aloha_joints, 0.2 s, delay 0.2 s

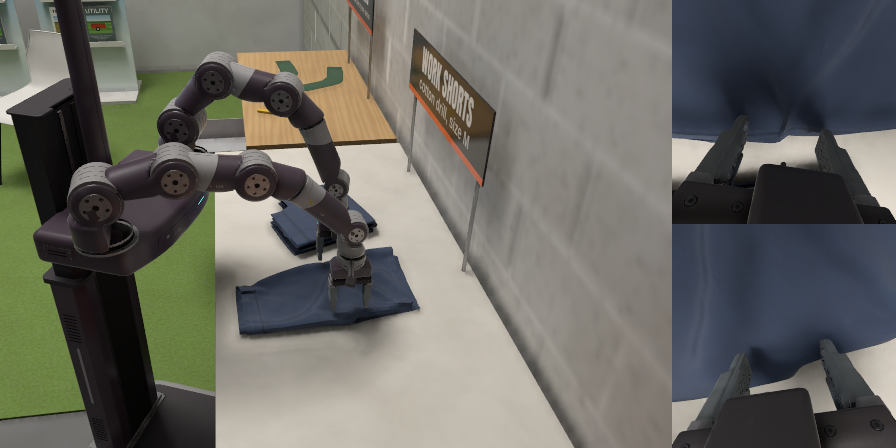R joints -28 76 11 46 0 47 -85, 534 65 846, 0 0 -100, 92 40 0, 73. L joints 10 39 53 66 0 23 -76, 445 260 844, -1 0 -100, -92 -40 1, 72. Torso joints 798. Base. Camera 780 -1119 1857, -20 82 -54, 97 25 2
[0.180, 0.674, 0.924, 1.157, -0.006, 0.395, -1.333, 0.76, -0.493, 1.335, 0.189, 0.802, -0.001, 0.816, -1.486, 0.78, 0.798, 0.000, 0.000, 0.000]

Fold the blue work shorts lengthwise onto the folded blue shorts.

[0.171, 0.727, 0.919, 1.122, -0.004, 0.382, -1.325, 0.76, -0.498, 1.396, 0.174, 0.755, 0.000, 0.813, -1.481, 0.78, 0.798, 0.000, 0.000, 0.000]
